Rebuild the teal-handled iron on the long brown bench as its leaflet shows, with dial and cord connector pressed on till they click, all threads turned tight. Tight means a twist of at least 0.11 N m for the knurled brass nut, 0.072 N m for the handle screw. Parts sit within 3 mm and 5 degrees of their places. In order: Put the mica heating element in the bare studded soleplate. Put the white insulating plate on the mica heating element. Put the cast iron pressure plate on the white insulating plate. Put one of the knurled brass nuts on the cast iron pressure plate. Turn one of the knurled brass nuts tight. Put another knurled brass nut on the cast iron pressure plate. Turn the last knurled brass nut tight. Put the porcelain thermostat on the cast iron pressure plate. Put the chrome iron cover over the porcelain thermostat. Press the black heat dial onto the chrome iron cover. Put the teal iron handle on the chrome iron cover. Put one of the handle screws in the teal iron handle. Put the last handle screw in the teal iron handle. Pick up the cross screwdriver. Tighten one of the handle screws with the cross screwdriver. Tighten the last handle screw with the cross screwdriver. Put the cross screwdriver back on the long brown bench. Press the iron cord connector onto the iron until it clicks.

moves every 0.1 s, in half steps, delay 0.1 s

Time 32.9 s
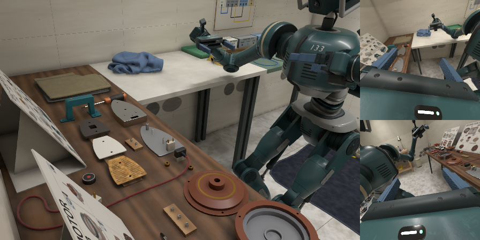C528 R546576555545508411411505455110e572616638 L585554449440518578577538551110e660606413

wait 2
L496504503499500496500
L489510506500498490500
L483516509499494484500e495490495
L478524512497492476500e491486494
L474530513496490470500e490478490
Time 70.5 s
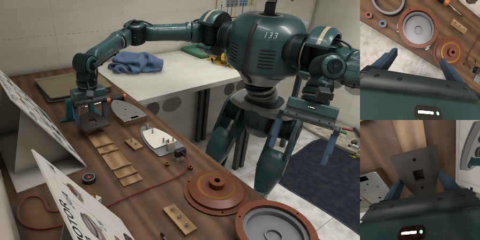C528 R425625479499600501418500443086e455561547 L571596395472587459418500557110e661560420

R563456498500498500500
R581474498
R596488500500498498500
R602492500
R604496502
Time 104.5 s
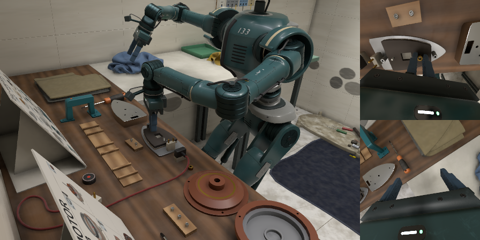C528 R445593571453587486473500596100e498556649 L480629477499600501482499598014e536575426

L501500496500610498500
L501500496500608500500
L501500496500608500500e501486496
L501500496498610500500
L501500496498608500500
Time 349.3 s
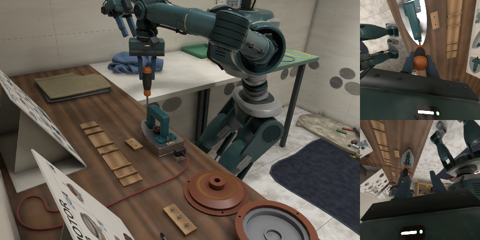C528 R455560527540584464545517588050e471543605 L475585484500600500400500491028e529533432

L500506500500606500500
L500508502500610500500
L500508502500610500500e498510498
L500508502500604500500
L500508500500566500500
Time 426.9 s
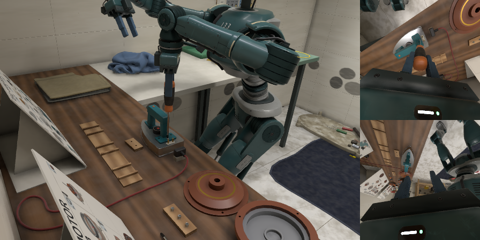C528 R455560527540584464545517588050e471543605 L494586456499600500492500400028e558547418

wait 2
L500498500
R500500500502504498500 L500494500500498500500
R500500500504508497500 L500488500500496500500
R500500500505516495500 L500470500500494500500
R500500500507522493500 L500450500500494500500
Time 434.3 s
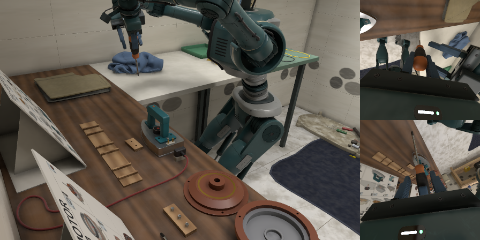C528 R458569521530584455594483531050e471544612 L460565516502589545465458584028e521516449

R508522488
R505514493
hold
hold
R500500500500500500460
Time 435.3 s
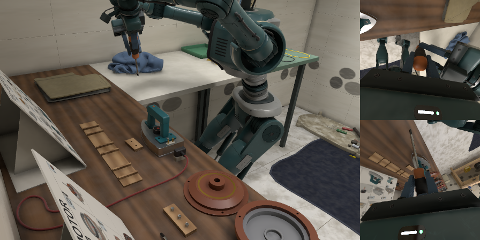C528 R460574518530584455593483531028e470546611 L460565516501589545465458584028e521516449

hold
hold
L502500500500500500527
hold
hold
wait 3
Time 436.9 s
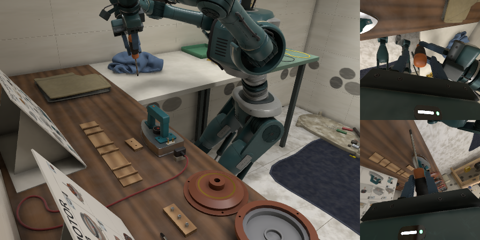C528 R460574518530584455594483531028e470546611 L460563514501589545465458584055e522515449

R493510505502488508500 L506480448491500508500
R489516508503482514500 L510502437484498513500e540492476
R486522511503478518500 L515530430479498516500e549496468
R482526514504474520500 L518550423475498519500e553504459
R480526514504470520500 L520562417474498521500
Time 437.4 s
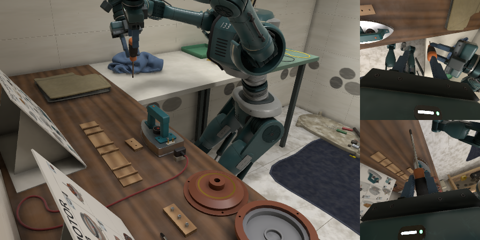C528 R457577520528587460590491543028e470547610 L462560500492593535468464588055e531514443

R482528514504470522500 L520564417472498522500e551532449
R483526516504470522500 L521564418472498522500e546548446
R481526516502470522500 L520564417472498522500e546558446
R480528514502470522500 L520564415472498524500e547566450
R480528514504470522500 L518564417472498522500e550574452
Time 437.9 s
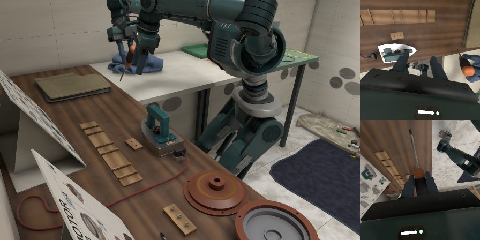C528 R452585524520593470575505566028e470548609 L467577477472595511472481594055e545524429

R480526514504472522500 L519558421472498522500e546572462
R480526514504472522500 L517550431475498519500e543566471
R480526514504470522500 L514538446480498514500e537554479
R478526514504470522500 L509526462487498509500
R478526514502470522500 L504516479493500505500
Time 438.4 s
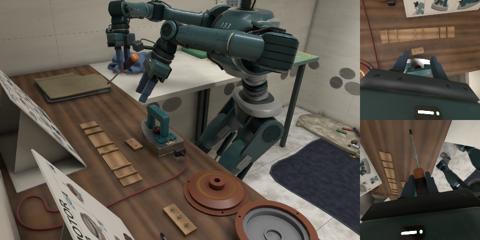C528 R447592528508597478551515585028e470549610 L472591458454588490473497596055e557542419

R478526514502470522500 L500506492496500503500
R480524512504472520500
R480524512504472522500 L500500500
R478526512504470522500
R478524514504470522500
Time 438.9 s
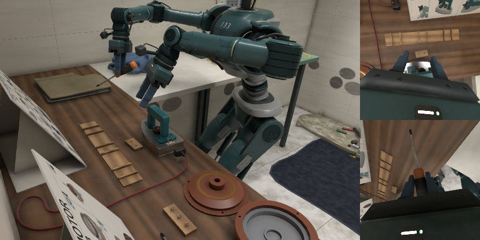C528 R441599531494598481521520596028e470551613 L472593455452587487473500596055e559544418

R480524512502470522500
R480526512502470522500
R480526512504470522500
R480524512504472522500
R480522510504472520500
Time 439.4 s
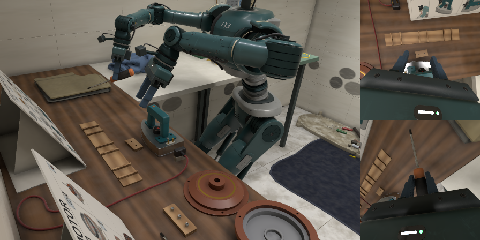C528 R435606535479596481489517598028e470553617 L472593455452587487473500596055e559544418

R478522511504470520500
R480524512502470522500
R480526512502470522500
R480524510504472520500
R482528510504474520500
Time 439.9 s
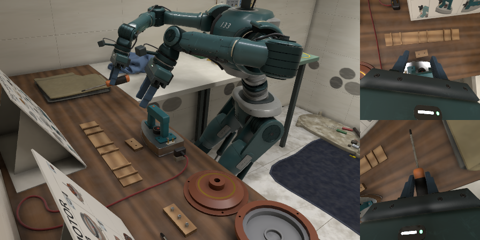C528 R429613538467591476460509591028e471557622 L472593455452587487473500596055e559544418

R485534507503478518500
R491544506502482512500
R494548503500488508500
R496550503
R498542502
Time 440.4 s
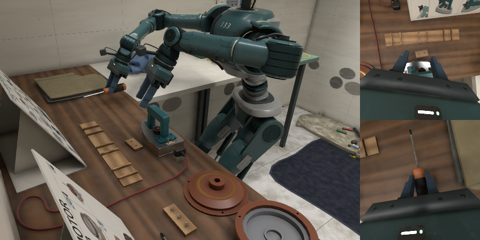C528 R426623539460587471442500582028e471562626 L472593455452587487473500596055e559544418

R500528500
R500516500
R500506500
hold
hold
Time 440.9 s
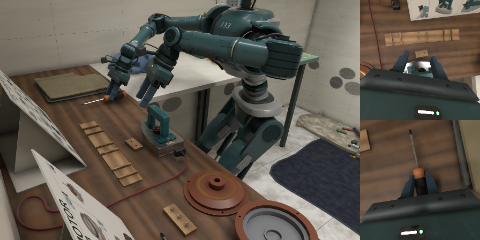C528 R426630540459587471442500582028e472566625 L472593455452587487473500596055e559544418

R500502500
R500504500
R500506500
R500508500
R500510500
R500512500e500500498
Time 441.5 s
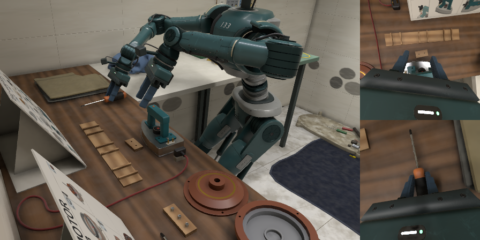C528 R426631540459587471442500582028e472567625 L472593455452587487473500596055e559544418

R500512500e500500498
R500510500502500502500e499500496
R500500500500500500500
hold
hold
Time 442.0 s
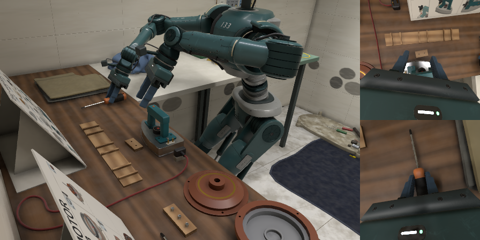C528 R426633540459587471442500582028e471567624 L472593455452587487473500596055e559544418

hold
hold
hold
R502500500502500502522 L504500497500504500521
L509500496500510500500
R500500500500500500500 L517498493500518500500
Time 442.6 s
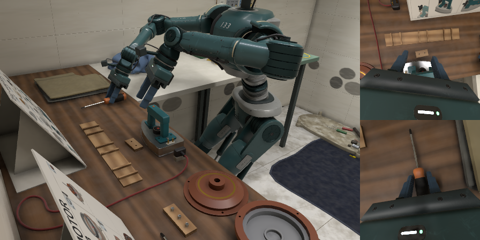C528 R426633540459587472442499582039e471567624 L473593455452587488475500597064e560545418

R500498500 L524496489500526500500
R500494500 L530498486500532500500
R500486500 L533498483500536500500
R501470506 L535498483500538500500
R505456513500502500500 L538498484500538500500
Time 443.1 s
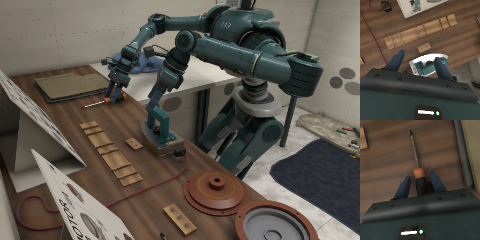C528 R426631540459587471442500582050e471566625 L480592451450586501503500600076e573554417

R508446531500508500500 L538500484500538500500
R514442548500512500500 L538502484500538498500
R516446572500516500500 L538500484500538498500
R522452590500518500500 L538502484500540500500
R526456599502520500500 L537508482500540500500e529536511
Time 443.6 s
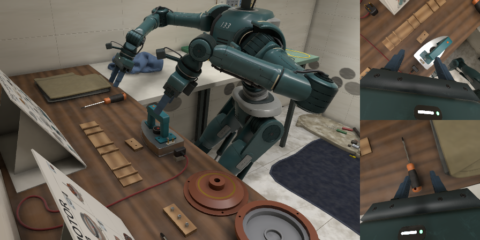C528 R429618550456586475449500586050e475559635 L489592447453587517534500594076e585565419

R526458601502522500500 L537516482500538500500
R526458603500524498500 L538534484500538500500
R526458603500524498500e557478572 L538554484500538498500
R526456603502522500500 L538570484500536498500
R526456601502522500500 L534578485500534500500
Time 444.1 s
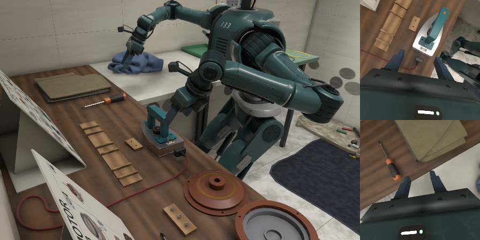C528 R436605580452586485470500595050e488553657 L500601442463587534568500573076e592573422

R526458599500522500500 L528570488500528500500
R524460593500520498500 L522556489500520500500
R520466580502518498500 L515536491498512500500
R516474560502514500500 L507518495e506492501
R510486539 L502508498
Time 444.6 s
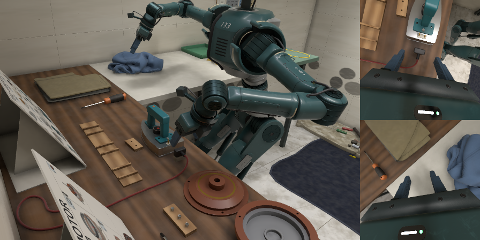C528 R443594604450586494487499599050e506553672 L506616440470586541581500559076e597576424

R504492522500504500500
R502496508 L500500500
hold
hold
hold
L497504505500502500480
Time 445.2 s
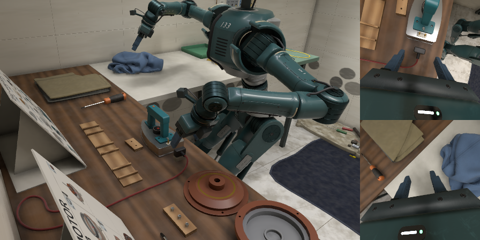C528 R444593608450586496490499600050e510553675 L507617439470587540581500559076e598575424

L493512507500504500500e493486493
L490520512500504500500e488474490
L487526517500504500500e484472489
L487530519500506500500e477472488
L489534516500506500500e475472489
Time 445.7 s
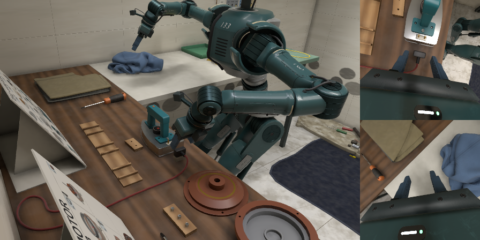C528 R444593608450586496490499600050e510553675 L505621442472587541583500556056e595570422

L492532510e480480492
L497528505
L500524502500500500500
L500520500
L500514500
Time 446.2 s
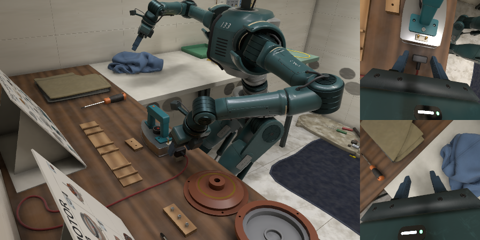C528 R444593608450586496490499600050e510553675 L503629445473587542584500554056e591566420

L500508500e493490497
L500504500
hold
hold
L500500500500500500464
hold
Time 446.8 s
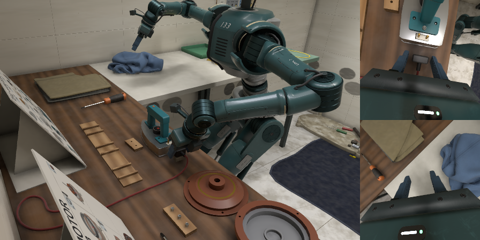C528 R444593608450586496490499600050e510553675 L503631445473587542584500554056e590564420

hold
hold
hold
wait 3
L500492500
L500482500
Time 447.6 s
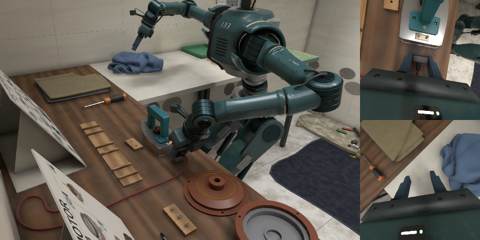C528 R444593608450586496490499600050e510553675 L503631445473587542584500554037e590564420

L495464505
L490450512500498500500
L487442517
L485440517500498500500
L485450517500498500500
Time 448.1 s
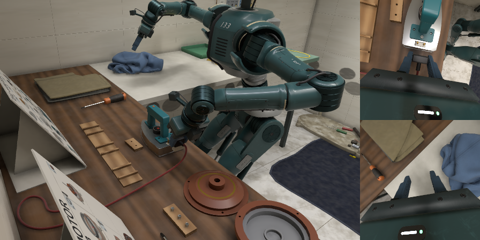C528 R444593608450586496490499600050e510553675 L501621447473587542584500555037e591564420

L487464515502498500500
L491478508502498500500
L494488503
L498496502
hold
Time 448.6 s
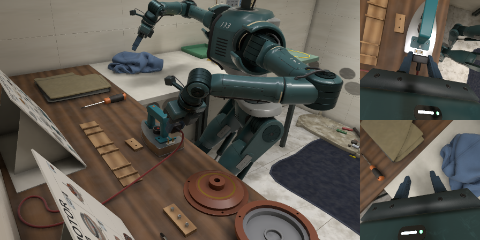C528 R444593608450586496490499600050e510553675 L498612450472587542583499556037e589563419

hold
hold
L496502503
L494506509
L489510514
L487514517498500500500
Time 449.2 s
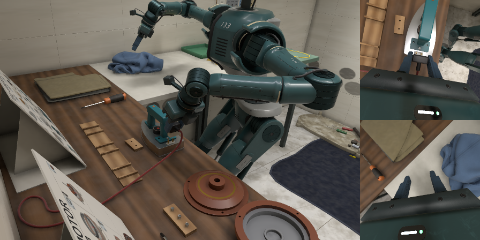C528 R444593608450586496490499600050e510553675 L497613451472586542583499556037e588563419

L489516516
L491516514
L493510507500500502500
L498506502
L500504500
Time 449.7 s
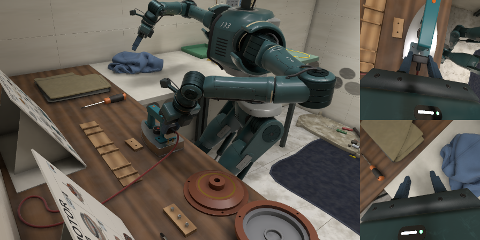C528 R444593608450586496490499600050e510553675 L495616455472587541583500556037e584562418

hold
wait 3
L502502500
L502504500500500498500
L502508500
L500508500
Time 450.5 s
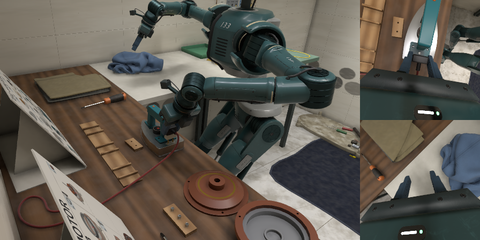C528 R444593608450586496490499600050e510553675 L495617455472587541583500556037e584562418

L500510500
L500510500
L500510500
L500512500
L500512500
